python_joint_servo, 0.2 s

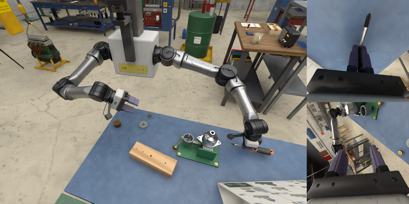R joints 76 16 -68 99 -79 53 65, 465 138 292, -14 86 -49, 8 -49 -87, 52. L joints 54 80 -71 62 -95 69 -112, 408 755 40, 1 14 -99, -100 9 0, 5. Torso joints 349. Base. Camera 921 356 787, -70 -18 -69, -23 97 -2
right.servo_j([1.319, 0.277, -1.194, 1.734, -1.379, 0.918, 1.139])
right.gripper.move(0.052)
left.servo_j([0.939, 1.393, -1.245, 1.079, -1.663, 1.201, -1.951])
left.gripper.move(0.005)
torso.move(0.349)
base.move(0.000, 0.000, 0.000)

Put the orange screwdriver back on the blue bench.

right.servo_j([1.319, 0.277, -1.194, 1.733, -1.378, 0.918, 1.138])
left.servo_j([0.916, 1.371, -1.254, 1.053, -1.666, 1.168, -1.953])
left.gripper.move(0.000)
